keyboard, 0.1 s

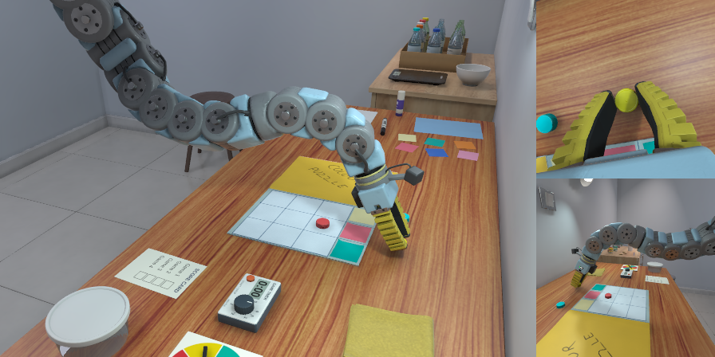R 256 517 746, 44 88 -19, -38 -1 -92, 27. Camera 549, 0 45 89, 100 1 0

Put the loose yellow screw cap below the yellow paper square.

> a12 w19 x5
